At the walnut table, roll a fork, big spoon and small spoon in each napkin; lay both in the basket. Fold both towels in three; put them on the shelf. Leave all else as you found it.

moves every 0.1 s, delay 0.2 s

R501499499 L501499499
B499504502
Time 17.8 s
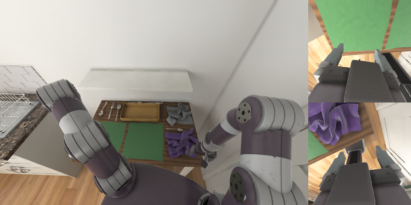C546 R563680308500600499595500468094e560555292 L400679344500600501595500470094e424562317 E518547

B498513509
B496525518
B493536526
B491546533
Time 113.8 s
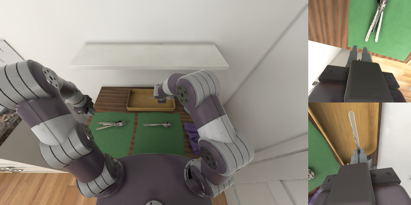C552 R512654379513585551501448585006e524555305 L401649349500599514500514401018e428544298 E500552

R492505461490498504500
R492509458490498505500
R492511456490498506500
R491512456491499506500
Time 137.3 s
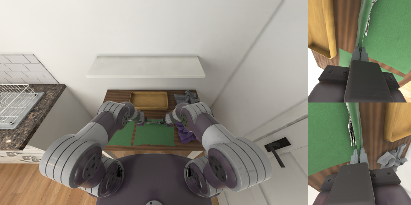C552 R523700359500591540500460591008e532587303 L472699362500592540500540408007e461587305 E500552

R499503491504500501500e488490527 L500504491504500500500e501501496
R498504492504500501500 L500504491504500500500e504500503
R499504492504500500500 L501504492504500499500e504500504
R500505492504500500500 L501505492504500499500e503503501
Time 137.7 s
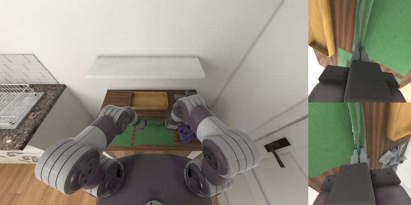C552 R523702356500589546500454589008e529584310 L472701358499589545500545411007e462588302 E500552

R501506492504500500500 L501505492504500500500e503505500
R501505494504500500500 L501505493504500500500e503504502
R500505495503500500500 L500505495e503504502
R500504496502500500500 L500503496502500500500e502503502
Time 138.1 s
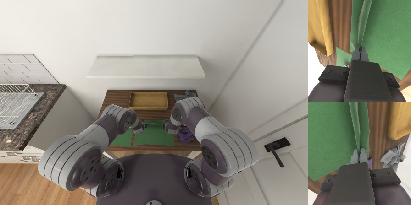C552 R523705353500586551500449586008e527587310 L472704355500586551500551414007e463589303 E500552

R500502497 L500501497e502502502
R500501498501500500500 L500501498e501500502
R500500498
hold
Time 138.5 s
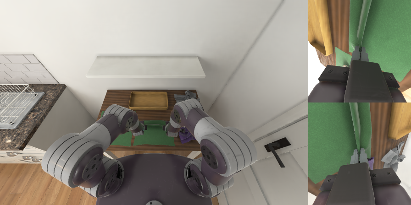C552 R523706352500585553500447585008e527589309 L473705354500585553500553415007e465590303 E500552

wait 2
R500500499
R500501499 L500500499e501501503
R500502500 L500502499501500500500e502502505
R500503500499500500500 L500503500e502503505
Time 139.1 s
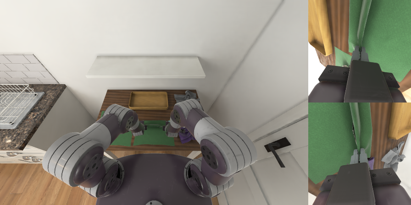C552 R523706352500584554500446584008e527589309 L472705354500585553500553415007e465590304 E500552

R500502500 L500503499e502502505
R500501499 Le501500504
hold
hold
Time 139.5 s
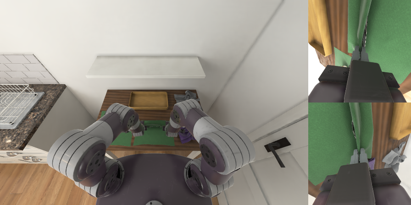C552 R523708352500585553500447585008e527590309 L472707354500585553500553415007e466591306 E500552

hold
hold
hold
L500500500
hold
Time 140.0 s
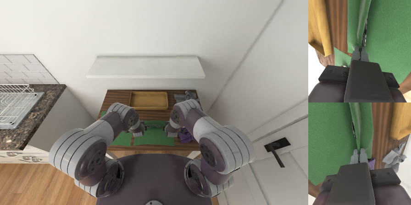C552 R523708352500585553500447585008e527591310 L472707354500585553500553415007e466591306 E500552

hold
hold
R500500499500500500510 L500499499500501500505
hold
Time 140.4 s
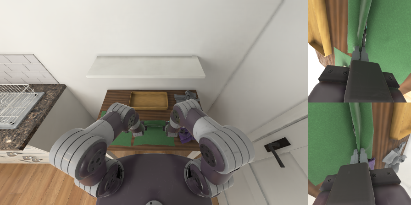C552 R523708352500585553500447585008e527591310 L472707354500585553500553415007e466592306 E500552

hold
hold
hold
R500499499500500500494 L500499499500500500497
